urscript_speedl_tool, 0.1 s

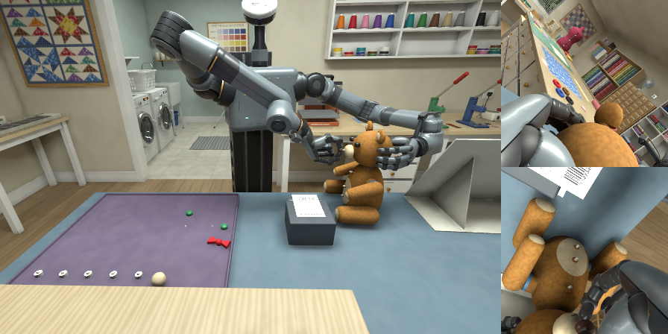R 275 265 694, 100 0 -7, 3 94 35, 2, tips 17 32 107, 25 57 109, 6 45 64, -14 42 57. L 368 254 675, -99 1 15, 15 -2 99, 96, tips 16 18 120, 28 -94 125, 6 -99 126, -17 -93 121. Base. Camera 469, -1 42 91, 100 2 0

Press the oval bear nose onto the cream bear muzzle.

speedl(in_tool([-0.004, 0.005, 0.010, 0.00, 0.00, 0.00]), a=5) # right
rq_move(255) # right
set_thumb([0.000, 0.000, 0.000]) # right
set_index([0.000, 0.000, 0.000]) # right
set_middle([0.000, 0.000, 0.000]) # right
set_ring([0.000, 0.000, 0.000]) # right
speedl(in_tool([0.000, 0.000, 0.000, 0.00, 0.00, 0.00]), a=5) # left
rq_move(32) # left
set_thumb([0.000, 0.000, 0.000]) # left
set_index([0.000, 0.000, 0.000]) # left
set_middle([0.000, 0.000, 0.000]) # left
set_ring([0.000, 0.000, 0.000]) # left
set_base([0.000, 0.000, 0.00])
